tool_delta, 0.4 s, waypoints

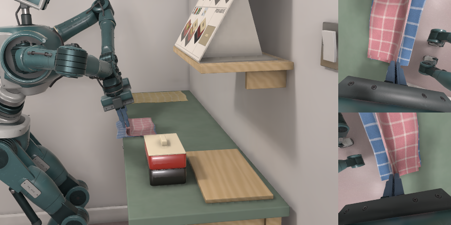R -170 431 1565, 25 96 9, 96 -26 11, 2. L -199 428 1785, 26 96 -5, -96 25 -11, 2. Base. Camera 1281, -1 24 97, 100 2 0

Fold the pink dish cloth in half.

R498475514495499499498 L499527513505499500498
